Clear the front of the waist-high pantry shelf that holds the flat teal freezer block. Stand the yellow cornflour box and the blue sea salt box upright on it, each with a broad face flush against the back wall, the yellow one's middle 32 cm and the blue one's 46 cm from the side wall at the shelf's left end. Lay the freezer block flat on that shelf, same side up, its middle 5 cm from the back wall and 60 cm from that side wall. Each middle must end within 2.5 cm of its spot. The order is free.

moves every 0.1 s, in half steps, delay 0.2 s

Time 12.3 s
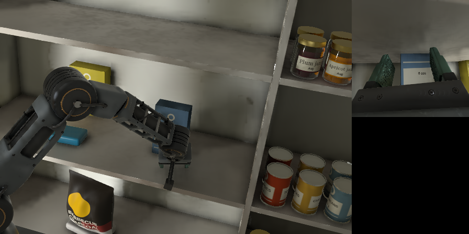C528 R517687520505578562400508498066e452601453

R503502513
R507502527
R512504541
R512502545
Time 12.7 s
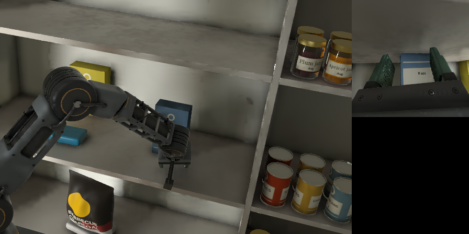C528 R517687522505578562400508498066e452603455

R512502545
R512500541
R508500531
R504500524
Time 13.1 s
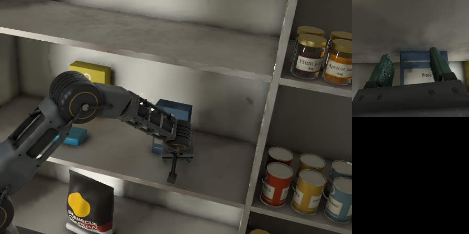C528 R520687531505578562400508498066e455607460

R495500519
R486500521
R477500531
R468500541
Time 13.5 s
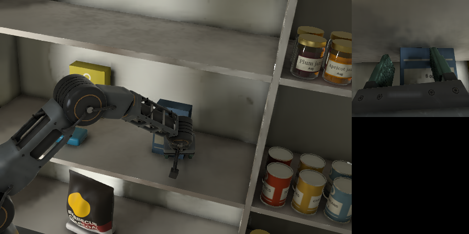C528 R519688536505578562400508497066e455608462

R452500555
R438500568
R429498576
R429498576
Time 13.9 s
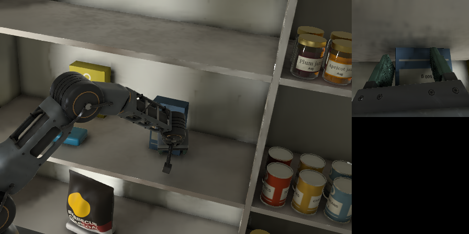C528 R512688544506578562400509498066e451608466

R429498576
R432498573500500500500
R432498573
R430498574
